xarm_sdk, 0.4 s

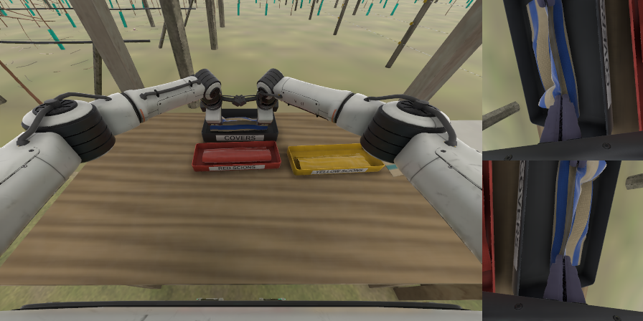R 738 -81 59, 54 1 -84, 84 0 54, 2. L 737 93 58, 54 0 -84, -84 0 -54, 2. Base. Head 0 49. Camera 148 0 472, 66 0 -75, 0 -100 0
right.set_servo_cartesian([738.2, -80.9, 58.8, 147.4, -0.2, 90.2])
right.set_gripper_position(14)
left.set_servo_cartesian([737.4, 93.3, 58.2, -147.4, -0.2, -90.0])
left.set_gripper_position(11)
base.move(0.0, 0.0, 0.0)
head.move(0.0, 48.8)

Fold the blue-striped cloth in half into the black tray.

right.set_servo_cartesian([720.7, -81.7, 35.1, 153.4, -0.3, 90.2])
right.set_gripper_position(0)
left.set_servo_cartesian([719.7, 93.6, 34.5, -153.5, 0.2, -89.6])
left.set_gripper_position(0)
head.move(0.1, 48.8)
